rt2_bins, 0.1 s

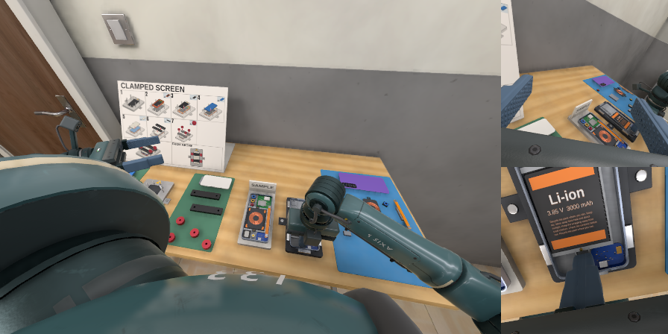R 357 41 28, 0 0 -100, 40 -92 0, 0. L 259 431 249, 87 -49 -7, -48 -86 17, 110. Base. Camera 99 46 513, 61 40 -68, 55 -84 0

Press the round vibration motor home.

0 129 128 131 129 127 128 174 128 128 128 128 128 128 0 128 128 128
